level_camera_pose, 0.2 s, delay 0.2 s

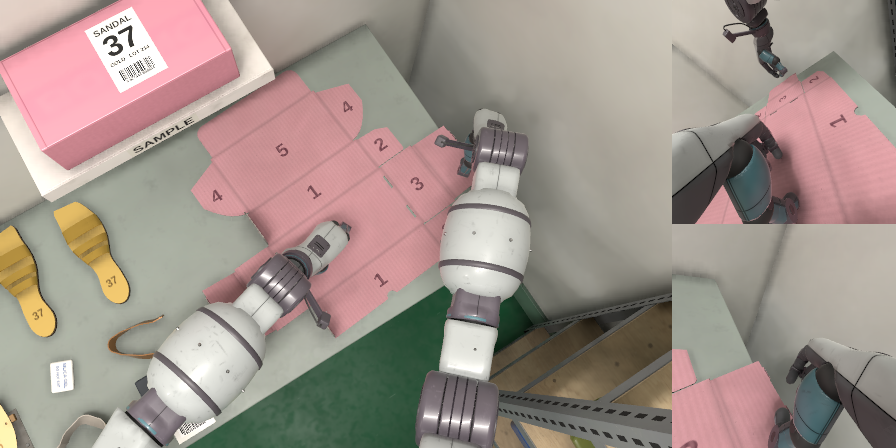R 289 1218 455, -9 99 -11, 38 14 91, 26, tips 24 26 133, 25 91 135, 8 54 93. L -24 1227 240, -9 99 10, -62 3 -79, 39, tips 23 -18 147, 21 -101 150, 9 -55 93. Base. Camera 1245, 0 97 24, 100 0 0
R572805364491599489538514591026t500500500i500500500m500500500 L494807310491599510438503421039t500500500i500500500m500500500 B500500500

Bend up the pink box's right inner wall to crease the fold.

R572814363488598486538518591026t501500500 L494812310492599511438503421037t497498500i501501501m499500500
